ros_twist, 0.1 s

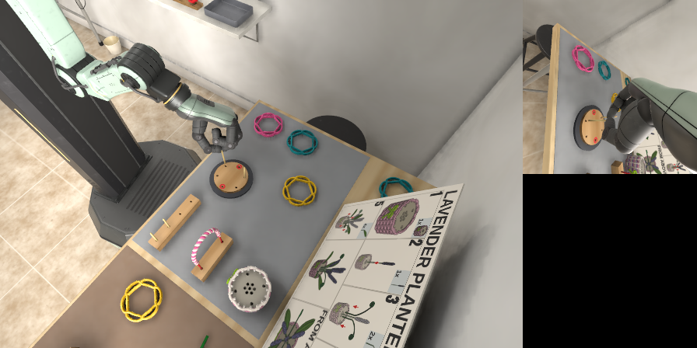R 522 -49 81, 26 -37 -89, 82 57 0, 0, tips 22 46 129, 25 63 131, 8 53 78, -13 51 69. Camera 791 -397 700, -22 46 -86, 92 40 -2

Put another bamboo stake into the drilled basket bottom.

twist: {linear: {x: 0.001, y: 0.001, z: -0.007}, angular: {x: -0.04, y: 0.08, z: 0.00}}
gripper: {position: 0.001}
thumb: {thumb_x: 0.000, thumb_y: 0.000, thumb_z: 0.000}
index: {index_x: 0.000, index_y: 0.000, index_z: 0.000}
middle: {middle_x: 0.000, middle_y: 0.000, middle_z: 0.000}
ring: {ring_x: 0.000, ring_y: 0.000, ring_z: 0.000}
